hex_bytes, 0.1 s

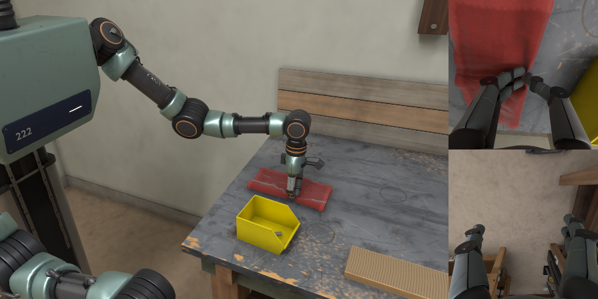R -130 649 308, 0 100 0, 45 0 89, 126, tips 0 -75 146, 12 74 147, -12 74 147. L 185 667 875, 0 100 0, -39 0 -92, 0, tips 0 9 146, 12 -5 147, -12 -6 148. Camera 1478, -2 50 87, 100 4 0

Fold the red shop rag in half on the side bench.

8008008008008008000008008008008008008008008008007FC81C806800800800FF6800800800800800800800800800
